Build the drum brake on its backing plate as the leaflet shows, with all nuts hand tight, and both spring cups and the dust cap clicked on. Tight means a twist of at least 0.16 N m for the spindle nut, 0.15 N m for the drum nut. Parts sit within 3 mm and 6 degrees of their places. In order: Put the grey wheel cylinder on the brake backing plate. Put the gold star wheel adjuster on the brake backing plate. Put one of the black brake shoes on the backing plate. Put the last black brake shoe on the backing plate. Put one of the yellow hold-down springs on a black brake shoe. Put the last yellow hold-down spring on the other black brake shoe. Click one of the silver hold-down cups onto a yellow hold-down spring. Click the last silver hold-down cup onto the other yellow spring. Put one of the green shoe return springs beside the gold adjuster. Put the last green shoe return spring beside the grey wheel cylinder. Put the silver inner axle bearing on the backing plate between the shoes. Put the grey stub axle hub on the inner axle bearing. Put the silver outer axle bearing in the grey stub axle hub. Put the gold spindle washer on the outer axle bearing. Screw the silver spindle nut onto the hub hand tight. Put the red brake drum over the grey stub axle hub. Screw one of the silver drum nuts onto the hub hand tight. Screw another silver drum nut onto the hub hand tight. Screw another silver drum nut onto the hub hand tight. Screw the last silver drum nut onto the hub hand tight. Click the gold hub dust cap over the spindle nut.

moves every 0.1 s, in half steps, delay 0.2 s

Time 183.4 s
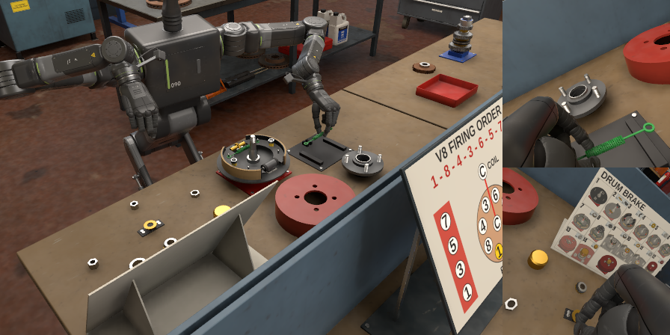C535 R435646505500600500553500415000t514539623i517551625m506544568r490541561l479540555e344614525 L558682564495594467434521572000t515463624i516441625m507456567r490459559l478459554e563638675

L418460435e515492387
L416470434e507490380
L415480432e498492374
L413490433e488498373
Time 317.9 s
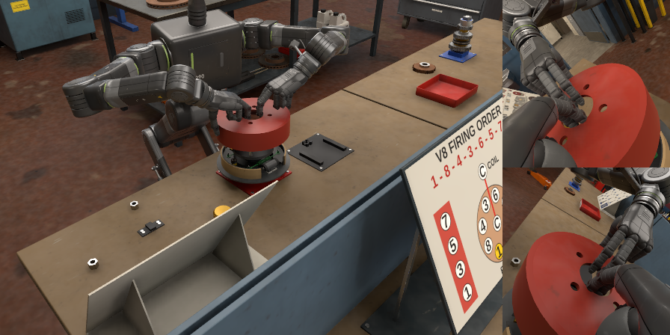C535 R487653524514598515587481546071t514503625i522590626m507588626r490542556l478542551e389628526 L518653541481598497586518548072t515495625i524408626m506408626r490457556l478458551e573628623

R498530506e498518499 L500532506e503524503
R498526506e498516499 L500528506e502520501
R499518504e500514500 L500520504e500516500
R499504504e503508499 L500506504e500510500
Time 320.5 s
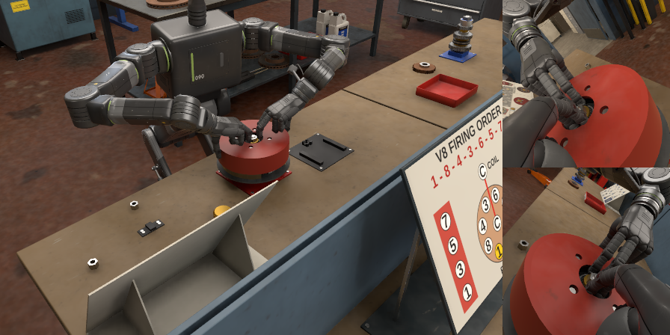C535 R487671525514598516587480546071t514499624i522585626m507584625r490542556l478542551e388635526 L517671541481598497586518548072t514498624i524411626m506411626r490457556l478458551e574637624

Rt502531499i501493500m499495499 Lt504471498i501505500m498505499
Rt502529499i501495500m499496499 Lt504473498i501504500m498504499
R505488509t502528500i501496500m499497500 Lt503474499i501503500m498503499
Rt503527500i501497500 Lt503475499i501502500
Rt503526500m499498499 L493490501t503476499m498502499
Ri501498500 Lm498501500
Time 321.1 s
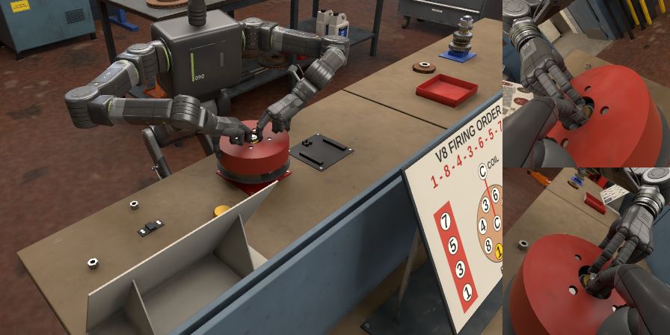C535 R488671525514598517587480546072t513497624i522585626m507584625r490543555l478542551e388635526 L517671541480598497586518548074t515499624i524410626m506411626r490457556l478458551e574637624

Rt503525500 Lt504477500
L493490501499498502500
hold
hold
Rt502522501i501499500m500498500 Lt504479500i500501500m498499499
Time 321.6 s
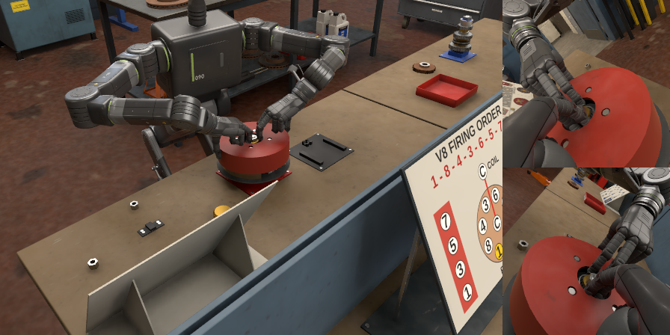C535 R488671525514598516586480546073t513497624i522585626m506585625r490543555l478542551e388635526 L517671541480598498586518548074t515499624i525410626m506411626r490457556l478458551e574637624

Rt502520501i501500500m500499500 Lt504481500
Rt502519501 Lt504482500i500500501m498498499
Rt502520501i501501500m499500499 Lt502483501i498502501m500501500
R505508509499498502500t502519501 L494516504t499484500i498501500m502501500
Rt501512499i500497499m500497499 Lt499486500
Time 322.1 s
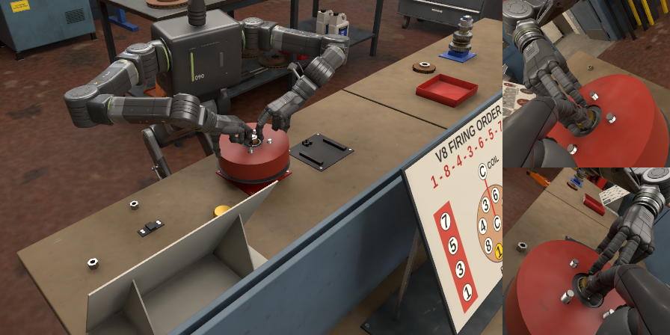C535 R488669525516597517586478546071t514499624i523585626m506585625r490543555l478542551e388635526 L517669541480598497585519549074t517499624i525410626m504410625r490457556l478458551e574637624

R500498500500500500500m500497500 L500498500500500500500
hold
Rt500512500 L498494499
R497504503t500510499i500494500m500494499
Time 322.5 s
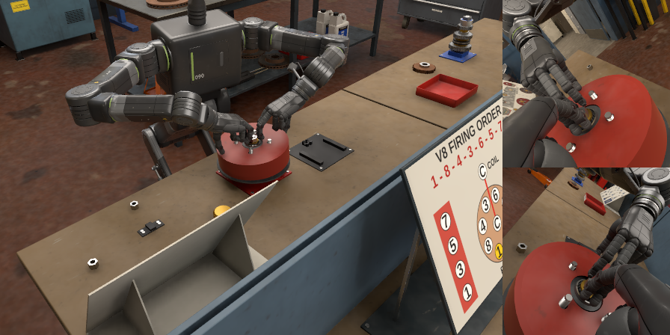C535 R489669525515598516586479546057t515510624i523582625m506582625r490543555l478542551e389634526 L517669541480598497585519549071t516497624i523411626m506411625r490457556l478458551e574637624

Rt500508499i500493500m500493499
Rt500507499i500493500m500493500
Rt499496501i501500500m500501501r500499502l501499502
Rt499500501i500496500m500498501r500497511l501497509
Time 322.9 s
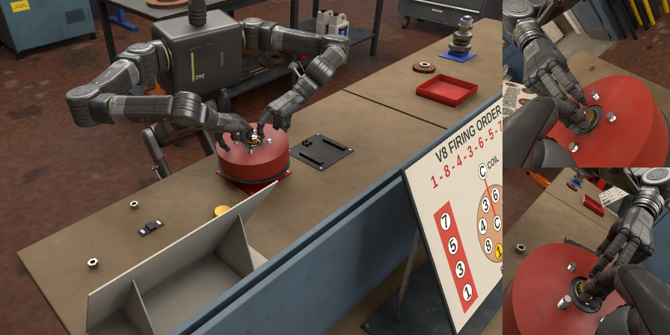C535 R489669525515597516586479546038t516523623i523576625m506576624r490543555l478542551e389635526 L517668541480598496585520549070t516496624i523411626m506411625r490457556l478458551e574637624

Ri500496500m500496501
Rt500503500r500499507 Lt499489500
R497492501t500497500i500502500m501500500 L495498502t499492500i500498500m500498500
R494474500t500496500m500502500 L499478504t499490500i500499500m500499500
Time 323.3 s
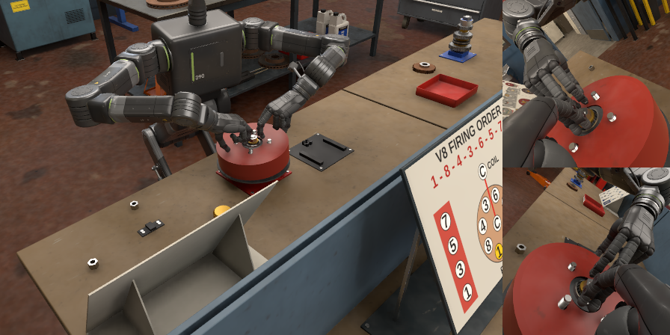C535 R489669525515597516586479546034t515523624i523572625m506573625r490540565l479539559e388635526 L517668541480598496585520549070t516497624i523411626m506411625r490457556l478458551e574637624

R489452496m500502500 L504456506t499489500
R478442491 L517446511t500486500i500503500m500504500
R469442486 L529450518t500492500i500505500m500505500e506472511
R467448485 L537454521t500493500i500506500m500506500
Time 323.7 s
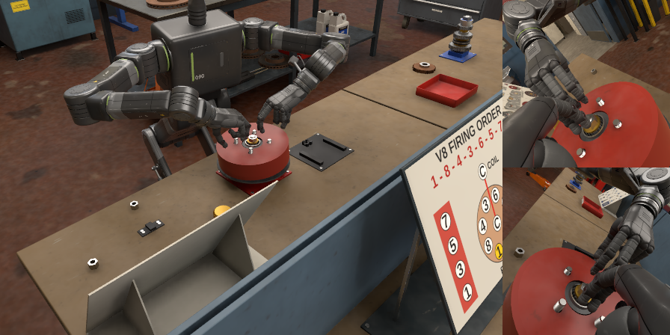C535 R487663524515597516586479546039t515520624i524574625m506574625r490540566l479539560e388633526 L518663541480598496585520549063t515488624i523410626m506410625r490457556l478458551e574635624

R471460486e487482506 L533462520t499499500i501501499r500503510l501503509
R483478493 L519478512t499499500i501505499m501507500
R493490497 Li500509500m501505500
L501500503t500499500i500505500m500505500
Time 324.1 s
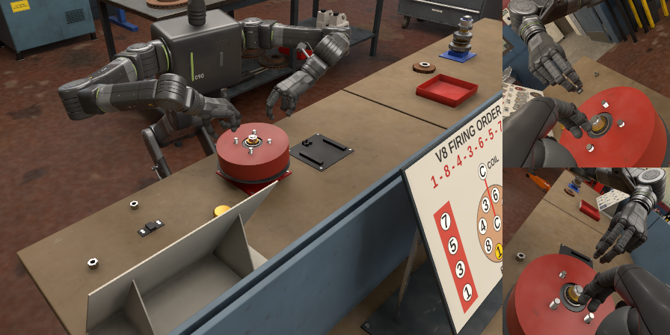C535 R481654521516597516586479546040t515520624i524574625m506574625r490540566l479539560e385630527 L524654544480598496585519549050t515481624i524416625m506416625r490459561l479461555e576630627

Li500505500m500505500r500500501
Li500501500m500501500
Lt500495500i500503500m500502500r500500499l500499499
Lt500499500m500502500r500500501l500499500
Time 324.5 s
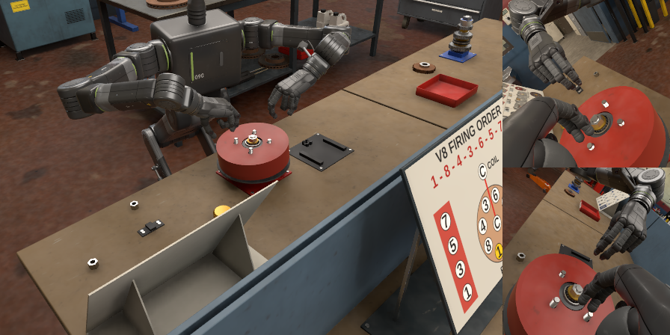C535 R481654521515597516586479546040t515520624i524574625m506574625r490540566l479539560e385629527 L525654544480598497585519549043t515481624i524423625m506423625r490460566l479461560e576630627

R501498503 Lt500498500i500502500r500499500
Lt500502500r500500501l500500501
Lt500502500
hold
hold
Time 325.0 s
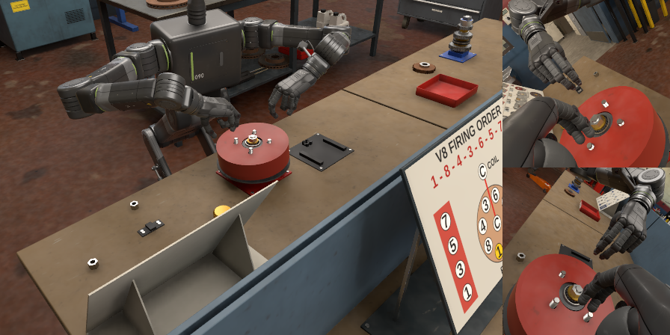C535 R481654521515597516586479546040t515520624i524574625m506574625r490540566l479539560e385629527 L525654544480598497585519549039t515480624i524426625m506425625r490460566l478461560e576630628

R495496502501508503500 L490508504501500492500t500497500i500503500m500503500
R490494503500518504500 L477522504502500484500t500491500i500509500m500509500
R481492503501528507500 L462536504503500475500t500488500i500512500m500512500
R477490504501534507500 L455544504504500474500t500498500i500501500m500501500
R474490505501538509500 L464546503504500478500t501494499i500503499m500503499r500500498l501500499
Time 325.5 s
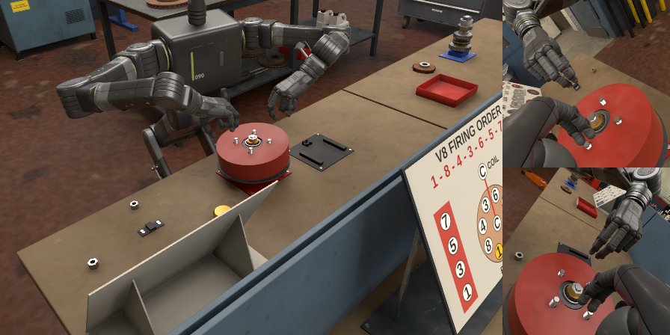C535 R480654521515598516589480541040t515520624i524574625m506574625r490540566l479539560e383629528 L523656544485599497586514549033t515477624i524430625m506429625r490460567l478461560e575629627

R477490504501538509500 L480540503501500486500t500497500i500503500m500504500r500500499
R477490504501538509500 L494524504t500497500i500503500m500503500
R479490504499540508500 L499508504t500493498i499504499m500504499r500500498l500500498
R476488506498540510500 L501500503500500500500t500501500i500501500m500501500r500500501l500500501
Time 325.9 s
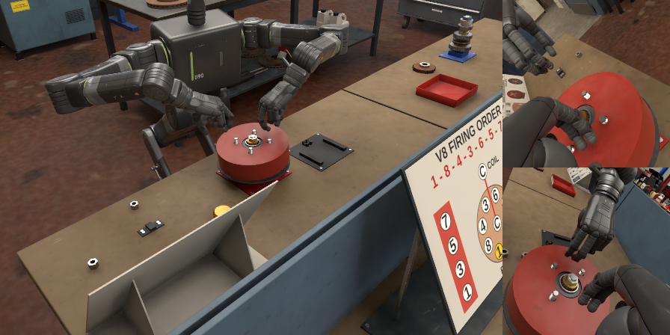C535 R475653521513598513597485518040t515520624i524574625m506574625r490540566l479539560e375627531 L516665545500600500587500549018t515469624i524436625m506436625r490460565l479461559e573627623

R476490506499540508500e474482517 Lt500496499i500502500m500503499r500499500l500501500
R475490503499540508500 Lt500502502i500500501m500500501r500500501l500500501
R477490504499538508500 Lt500499500i500501500m500501500
R477490504499538508500 Lt500502501i500499500m500499501r500500501
